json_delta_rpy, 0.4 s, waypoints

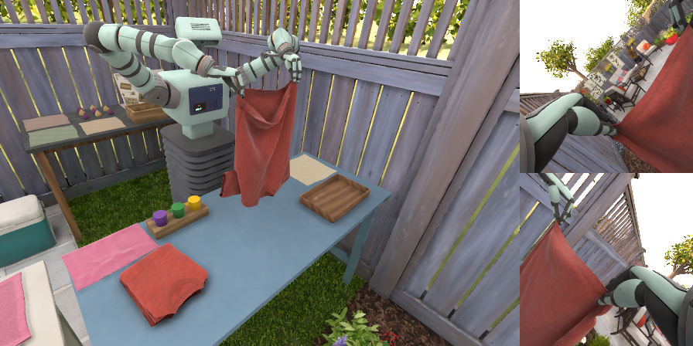R 528 -142 547, 33 30 -89, 76 48 44, 0, tips 13 40 104, 18 45 106, 3 37 105. L 529 121 566, 42 -12 -90, -86 26 -44, 0, tips 12 -35 106, 18 -43 106, 4 -41 106. Base. Camera 1176 -657 775, -61 59 -53, 67 74 4

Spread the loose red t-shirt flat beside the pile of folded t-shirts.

{"right": {"position": {"x": 3.5, "y": -9.2, "z": 15.0}, "rotation": {"roll": -4.1, "pitch": -1.6, "yaw": 1.2}, "thumb": {"thumb_x": 4.2, "thumb_y": 27.8, "thumb_z": -14.4}, "index": {"index_x": -2.2, "index_y": -20.7, "index_z": -10.3}, "middle": {"middle_x": 1.2, "middle_y": -7.2, "middle_z": -4.8}}, "left": {"position": {"x": 0.0, "y": -2.4, "z": -3.6}, "rotation": {"roll": -0.4, "pitch": 1.0, "yaw": -7.6}, "thumb": {"thumb_x": 4.5, "thumb_y": -33.5, "thumb_z": -16.4}, "index": {"index_x": -2.9, "index_y": 20.9, "index_z": -10.3}, "middle": {"middle_x": 0.2, "middle_y": 10.4, "middle_z": -6.4}}, "base": {"forward": 0.0, "left": -0.1, "turn_left": 0.0}}
